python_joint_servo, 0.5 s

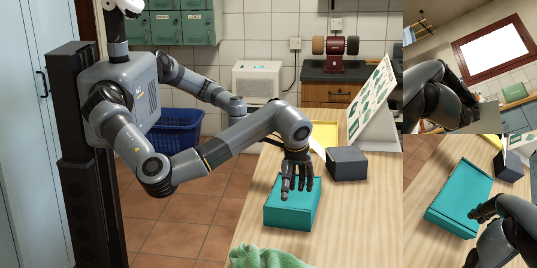R joints 48 47 -25 90 80 -97 -40, 604 -231 992, -7 -24 -97, 20 95 -25, 96, tips 17 -13 122, 29 102 125, 6 107 124, -18 107 121. L joints 27 53 -43 126 146 56 -82, 613 92 1017, 84 -22 -49, -53 -14 -84, 0, tips 17 -38 124, 24 -51 125, 6 -54 124, -13 -41 60. Torso joints 658. Base. Camera 703 -1454 1688, -25 89 -39, 97 24 -5
right.servo_j([0.833, 0.824, -0.441, 1.564, 1.399, -1.689, -0.703])
right.gripper.move(0.096)
right.move_thumb(0.017, -0.013, 0.122)
right.move_index(0.029, 0.102, 0.125)
right.move_middle(0.006, 0.107, 0.124)
right.move_ring(-0.018, 0.107, 0.121)
left.servo_j([0.465, 0.926, -0.746, 2.193, 2.543, 0.977, -1.438])
left.gripper.move(0.000)
left.move_thumb(0.017, -0.038, 0.124)
left.move_index(0.024, -0.051, 0.125)
left.move_middle(0.006, -0.054, 0.124)
left.move_ring(-0.013, -0.041, 0.060)
torso.move(0.658)
base.move(0.000, 0.000, 0.000)

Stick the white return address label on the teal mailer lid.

right.servo_j([0.833, 0.824, -0.442, 1.565, 1.399, -1.689, -0.702])
right.move_index(0.029, 0.106, 0.123)
right.move_middle(0.006, 0.106, 0.124)
left.servo_j([0.499, 0.705, -0.900, 2.275, 2.447, 1.132, -1.552])
left.move_thumb(0.018, -0.043, 0.122)
left.move_index(0.024, -0.048, 0.124)
left.move_middle(0.006, -0.053, 0.124)
